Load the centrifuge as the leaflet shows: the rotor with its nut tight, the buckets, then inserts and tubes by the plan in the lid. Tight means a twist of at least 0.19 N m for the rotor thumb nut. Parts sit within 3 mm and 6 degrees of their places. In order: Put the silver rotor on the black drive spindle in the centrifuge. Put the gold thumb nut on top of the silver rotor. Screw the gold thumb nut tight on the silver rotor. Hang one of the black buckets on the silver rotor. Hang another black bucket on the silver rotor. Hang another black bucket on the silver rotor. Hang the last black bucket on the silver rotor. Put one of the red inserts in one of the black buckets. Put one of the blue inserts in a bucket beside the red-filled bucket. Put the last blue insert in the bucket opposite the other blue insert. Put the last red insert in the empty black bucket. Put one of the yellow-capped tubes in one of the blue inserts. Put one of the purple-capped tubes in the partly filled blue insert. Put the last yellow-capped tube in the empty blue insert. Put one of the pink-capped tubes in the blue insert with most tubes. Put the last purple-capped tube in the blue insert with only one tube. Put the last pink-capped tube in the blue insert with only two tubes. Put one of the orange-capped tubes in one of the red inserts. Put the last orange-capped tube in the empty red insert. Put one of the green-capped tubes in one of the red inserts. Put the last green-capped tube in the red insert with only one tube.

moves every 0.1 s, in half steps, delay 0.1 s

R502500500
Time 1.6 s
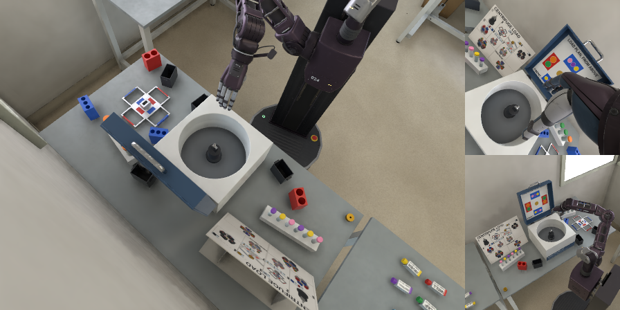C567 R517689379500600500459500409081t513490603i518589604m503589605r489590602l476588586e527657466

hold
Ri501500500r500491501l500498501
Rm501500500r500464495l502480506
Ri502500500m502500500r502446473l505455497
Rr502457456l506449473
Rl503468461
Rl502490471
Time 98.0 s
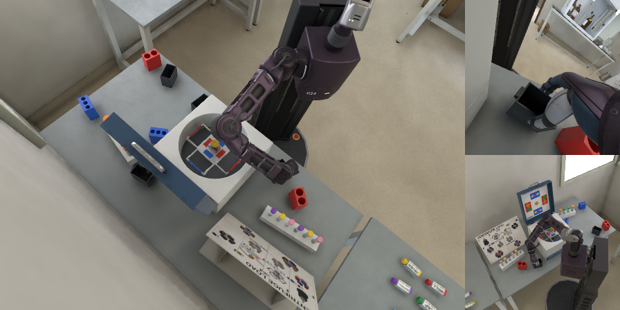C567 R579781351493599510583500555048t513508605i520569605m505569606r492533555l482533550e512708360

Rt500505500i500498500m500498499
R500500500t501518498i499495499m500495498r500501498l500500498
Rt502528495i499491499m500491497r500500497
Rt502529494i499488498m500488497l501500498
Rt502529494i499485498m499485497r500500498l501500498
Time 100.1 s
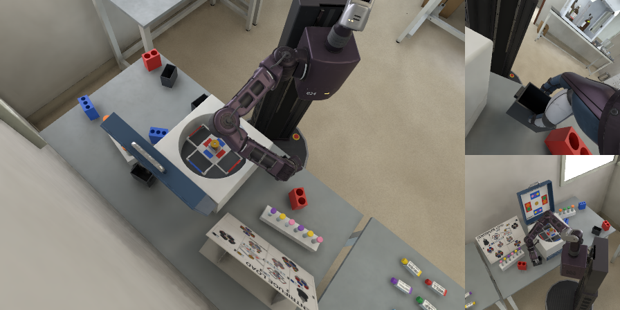C567 R579767351493599510585500553044t513510605i520567605m505567605r491535547l482535543e509700362

R481402479500528500500
R471400479500536500500e462450542
R463402480500542500500
R455410484500542500500
R447416487500542500500
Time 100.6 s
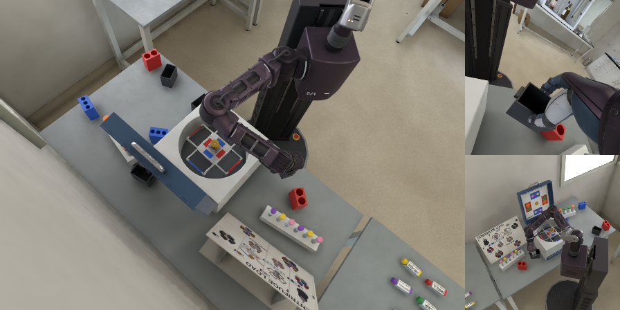C567 R572745346497599511596500528044t513510605i520567605m505567605r491535547l482535543e499690373

R440428493500542500500
R434436497500542500500
R430446503500542500500
R424456506500542500500
R419468510500542500500
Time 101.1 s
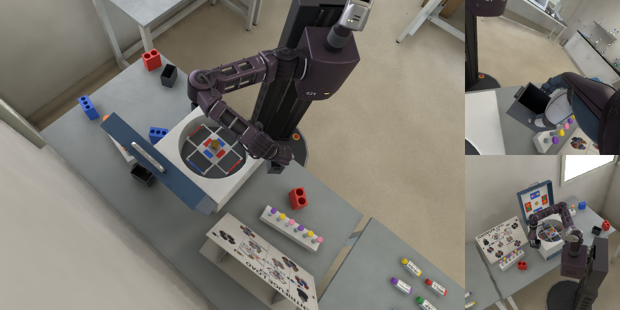C567 R556729345501599511600500493044t513510605i520567605m505567605r491535547l482535543e489690391

R415476512500542500500
R413490516500542500500
R413502518500542502500
R417518518500542502500
R421528516500540502500
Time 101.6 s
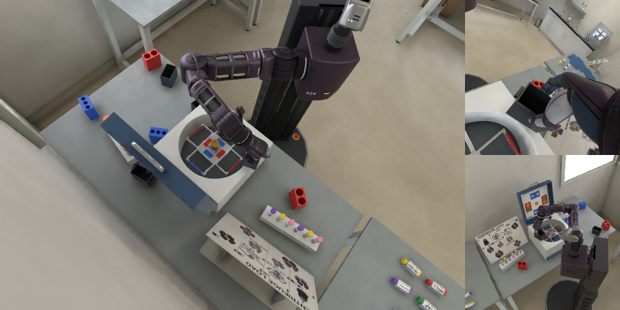C567 R535726348505599510591499458044t513510605i520567605m505567605r491535547l482535543e484697412

R431540515500538500500
R441548513500532500500
R460550508500524502500e504524542
R474546505500516502500e503516530
R490534502500510500500e503512516
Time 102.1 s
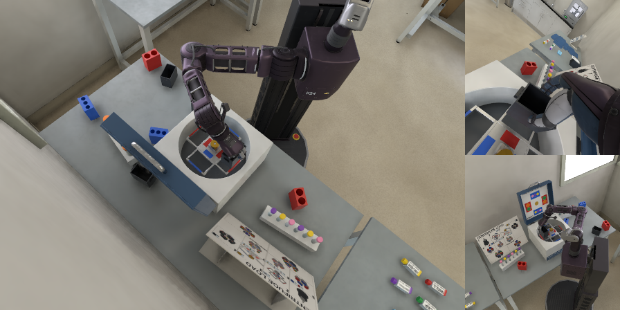C567 R520737351508599508576499436044t513510605i520567605m505567605r491535547l482535543e484702425

R496526502e502506506
Re500498502
R502504500
hold
hold
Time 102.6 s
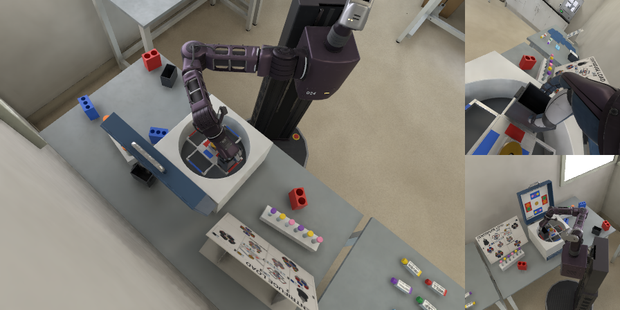C567 R519741351508599508574499433044t513510605i520567605m505567605r491535547l482535543e484703426

R502500498
R502502496502500500500
R502506496
R504510498
R504512500
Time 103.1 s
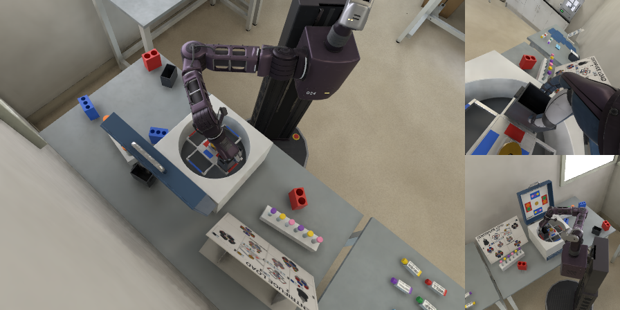C567 R519742351508599509574500433044t513510605i520567605m505567605r491535547l482535543e484702425

R502516502
R502520502
R502526500500498500500
R504534500
R504538500500496500500
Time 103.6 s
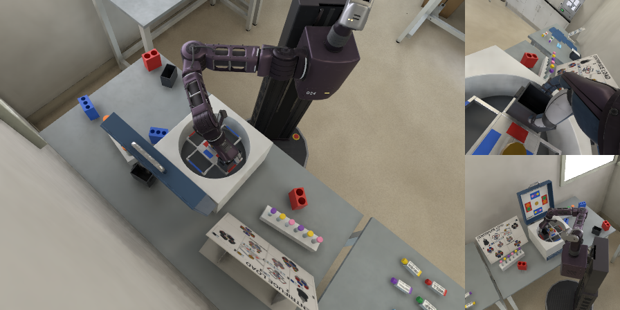C567 R519748351508599509575499434044t513510605i520567605m505567605r491535547l482535543e484702425

R504536502
R504530504500496500500
R504522504
R504514502
R502508498
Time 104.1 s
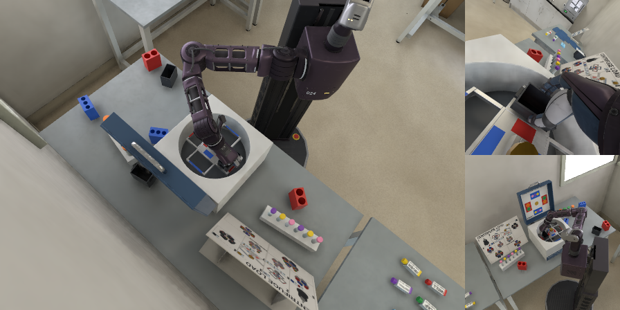C567 R519756351508599509576499436044t513510605i520567605m505567605r491535547l482535543e484702424

R502508498
R502506498
R502504500
hold
R502500500
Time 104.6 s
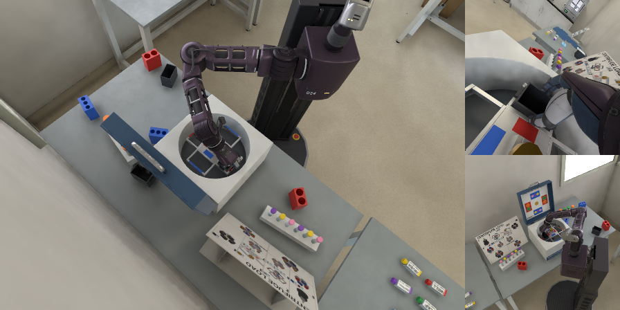C567 R519757351508599509576499436044t513510605i520567605m505567605r491535547l482535543e484702424

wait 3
Rt500522496i499489499m499489498r500501500
R502498500t500508500i500496500m500496500
R502496500t500499500i500501500m500501500r500499500
Rt500497500i500503500m500503500r500499500
R502492498t500496500i500505500m500505500
R502484500t500491499i500510499m500510499r500500503l500499503
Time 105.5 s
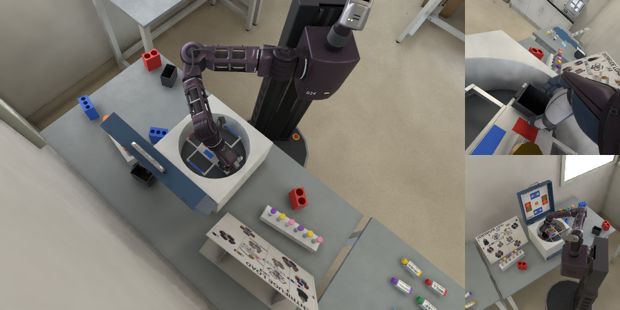C567 R519757351508599509576499436051t513506605i520570606m505570606r492535547l482535543e484702424

R502466500t500493500i500507500m500507500r500499503e502510506
R502448500t500497500r500499506l501498505
R502430500l500500503
R502424500t500502500i500499500l500500502
R502432500r500500502l500500501
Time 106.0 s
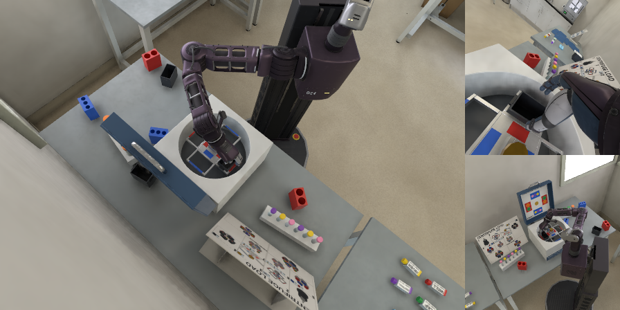C567 R519744351508599509576499435064t512501605i520577606m505577606r492534553l482534548e484703425

R502444500r500500502l500500501
R502462498l500500501
R502476498
R502488498l501499502
Rl501499501
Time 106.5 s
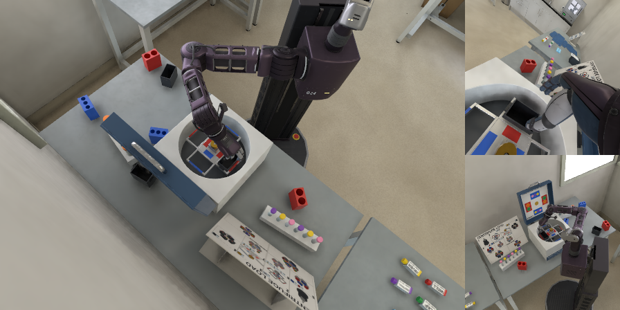C567 R519735351508599509576499436062t513502605i520576606m505577606r492534555l482533549e484702424

hold
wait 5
B500498499
R504500500 B498493496
B496485491
R498502502 B495476487
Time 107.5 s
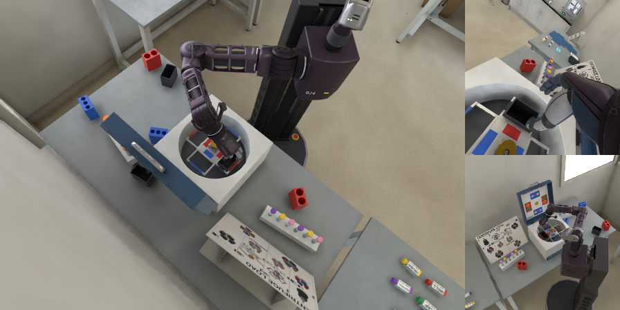C567 R516735352508599509576500435062t513502605i520576606m505577606r492534555l482533550e481702426

B493468483
B491461479
B489454475
B488449472
B487445470
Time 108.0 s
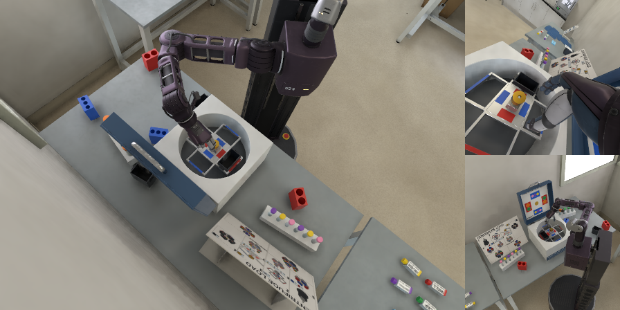C567 R487735364509599508570500429062t513502605i520576606m505577606r492534555l482533550e459702440

B486443469
B485440467
B485440467
B486441467
B486442468
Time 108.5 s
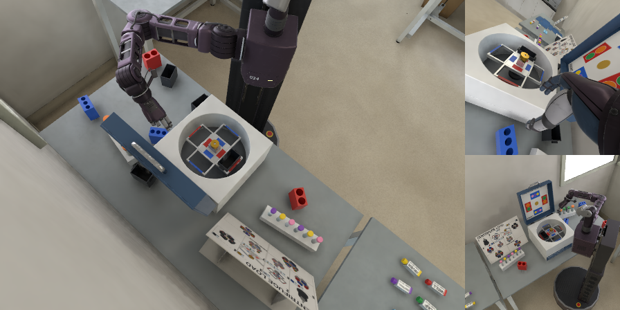C567 R448735384510599507561499421062t513502605i520576606m505577606r492534555l482533550e429702463

B486445469
B487449472
B489454475
B491461479
B493468482
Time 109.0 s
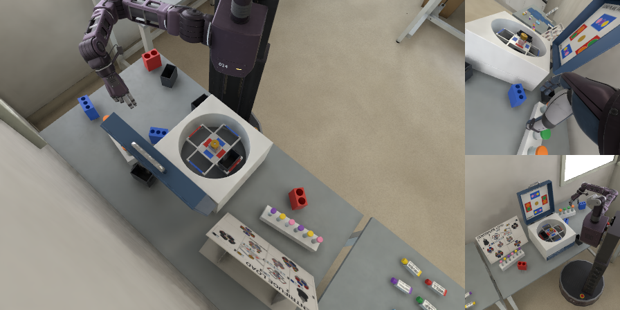C567 R417735405511599506553499415062t513502605i520576606m505577606r492534555l482533550e406702485

B495475486
B496484491
B498492496
hold
hold
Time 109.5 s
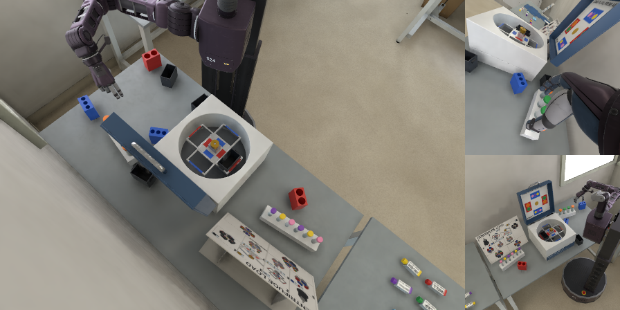C567 R409735411511599506551499414062t513502605i520576606m505577606r492534555l482533550e400702492

hold
hold
R500500500
hold
hold
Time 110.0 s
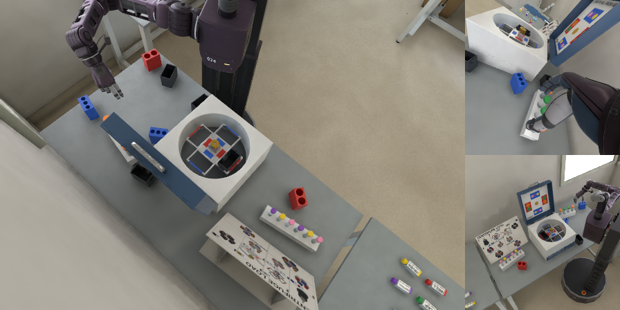C567 R409735411511599506551499414062t513502605i520576606m505577606r492534555l482533550e400702492

R504498492t500508500i500493500m500492500
R505500482500498502500t500512500i500489500m500488500
R508506462500496502500t500511500i500489500m500488500
R511514444498494504500t500504500i500499500m500498499
R512524422498492504500t501512498i499495499m500494498r500500498l500500499
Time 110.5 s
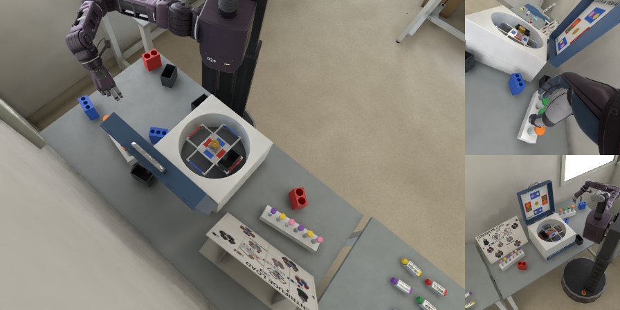C567 R410736405510599506553500415040t513513605i520566606m505565606r492534555l482533550e397699486

R508532406496492506500t500501500i500498500m500498500r499500500l500500501
R507540396496490506500t501510498i500492499m500492499r500500499l500500499
R503546390494488508500t499497501i501500500m500501501r500500501l500500501
R503550388494484510500i500501500
R503554390492482510500e504490382
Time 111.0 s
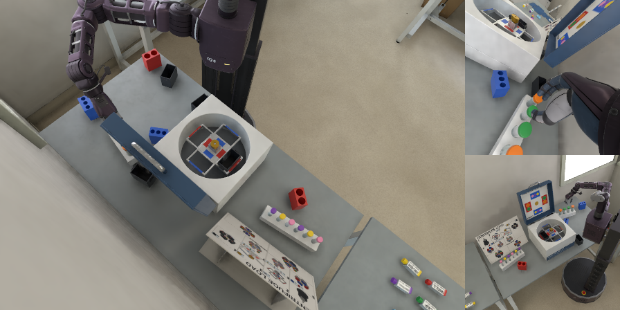C567 R411746380504600503561500421032t513518604i520563605m505563605r492534555l482533550e393694461

R507558396492480510500m500501500
R511562400492478510500t500499500
R522568407492474510500
R534572416490470508500
R541570434492470506500
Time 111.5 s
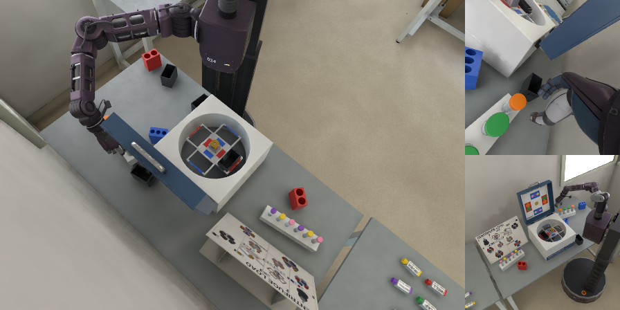C567 R414762356498600497576500435035t512515605i520563605m505564605r492534555l482533550e399698434

R544564450492474506500
R542552468494478504500
R537542480496484504500
R527528489498490502500
R518516495498494502500
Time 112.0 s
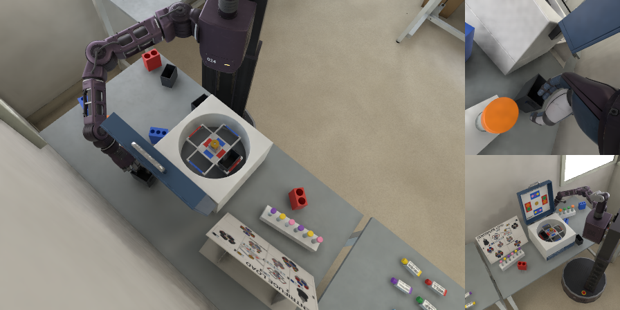C567 R423775348496600493586500448036t512515605i520563605m505564605r492534555l482533550e405707422

R510508498
hold
hold
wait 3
R502496504e498492500
hold
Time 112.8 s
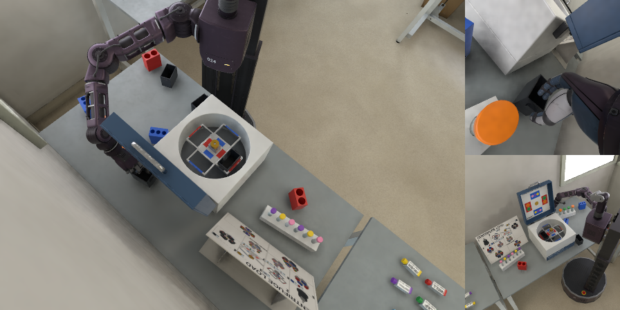C567 R424776348496600493586500450036t512515605i520563605m505564605r492534555l482533550e405707422

hold
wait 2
R500508502498498500500t500506500i500495500m500495500
R500520502
R500528502t500506500i500495500m500495500
R500526500t500505500i500495500m500495500
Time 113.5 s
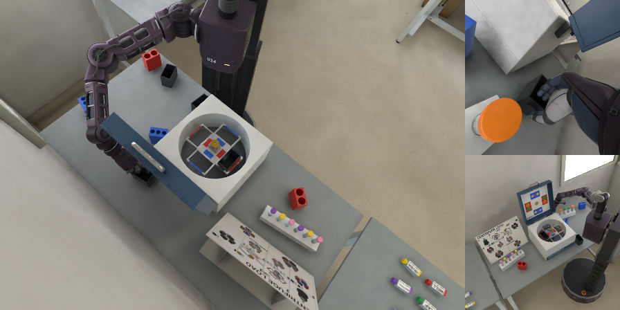C567 R424778348496600492587500450026t512520605i520559605m505559605r492534555l482533550e406709421

R502520502t500505500i500495500m500495500
Rt500505500i500495500m500495500
R502502502t500505500i500495500m500495500
R502500500t500505500i500495500m500495500
Rt500506500i500495500m500495500
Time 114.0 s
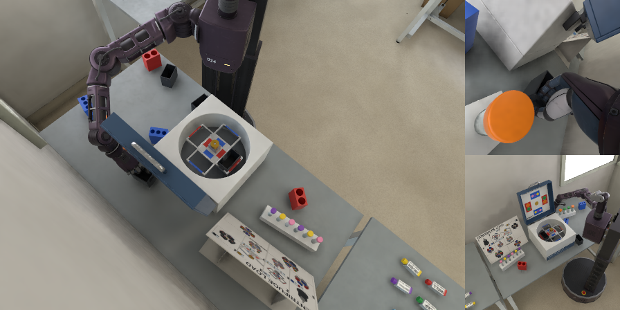C567 R423782348496600492587500450012t513527605i520552605m505552605r492534555l482533550e406711421

Rt500506500i500495500m500495500
Rt500502500i500497500m500499500
Rt501511496i499495498m500496497r500500499l500500499
Rt502520491i498491496m499491495r500500497l501500498
Rt503526487i497488494m499488493
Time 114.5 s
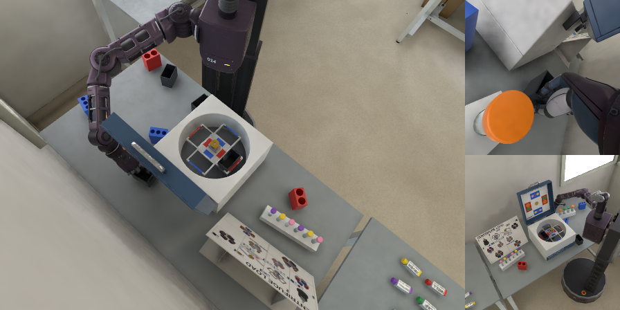C567 R424782348496600492587500450005t513531605i520549605m505549605r492534554l482533549e406711421

Rm499488494l501500498
Ri498487495r500500498l501500498
Rt503524489r500500498
Rr500500498l500500498
R504494502
R504488502r500500498l500500498
R502478502
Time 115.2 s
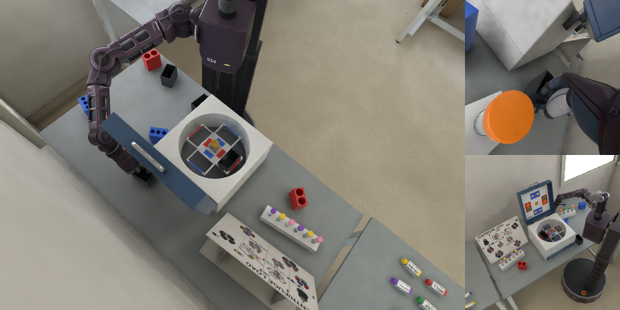C567 R424781348496600492587500450004t512532604i520548605m505549605r492533550l482533545e406710421

R502470502
R502464500r500501498l500501499
R502464500
R502470500t504523489m499486493l500501499
R502478502
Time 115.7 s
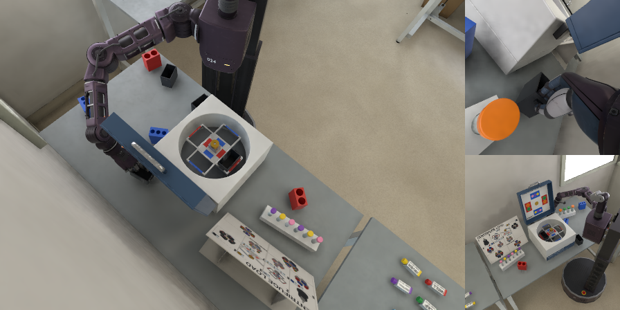C567 R424774348496600492587500450004t512532604i520549606m506550606r492534548l482534544e405707422

hold
Rm498485492r500501499l500501499
hold
hold
R500496498
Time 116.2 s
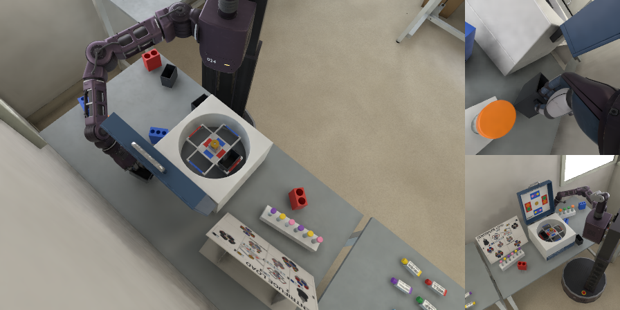C567 R424773348496600492587500450004t512533604i521549606m506550606r492535547l482535543e404706423

R494496494t505522490i497486494r499501500
R485496485500504500500
R475496481500506500500e511502482
R463496482500510500500e511500482
R451498486500514500500
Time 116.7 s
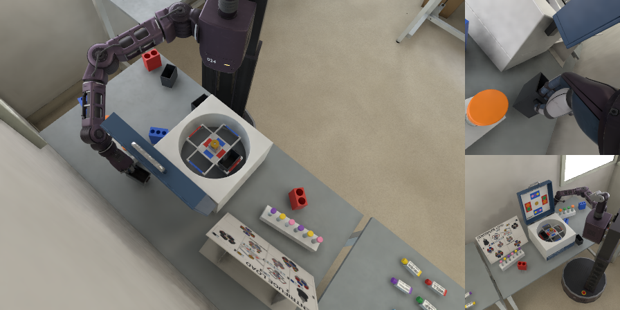C567 R418773344496600493585500447004t512532604i521549606m506550606r491536547l482535543e406707419

R444500495500516500500
R442504505500518500500
R445504513500518500500
R453506520500514502500
R463506522500510502500
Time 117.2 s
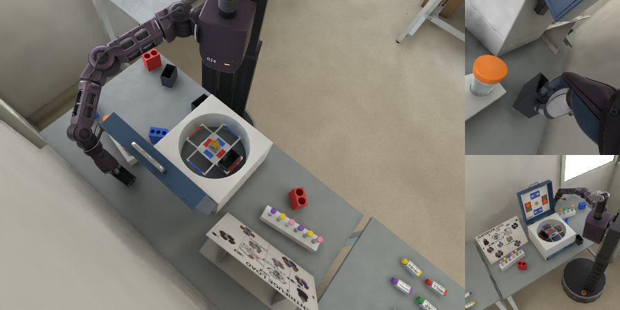C567 R405774345495600494577500436004t513532604i521549606m506550606r491536547l482535543e406709421

R473504519498508500500
R483504513
R490504510500502500500
R496506508
R496510508
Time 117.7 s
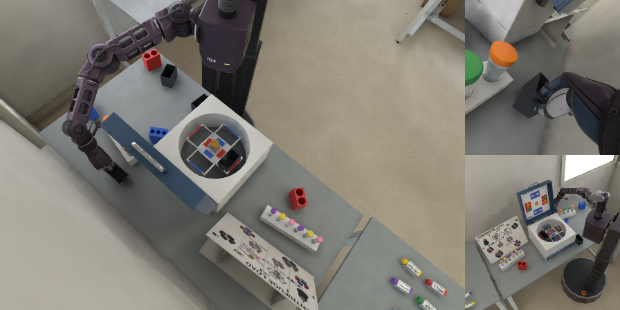C567 R400776348494600494574500433004t513532604i521549606m506550606r491536547l482535543e405710423

R496512510
R494510510t506522490i496485493m498484491
R492510510
R492510508
R494510508
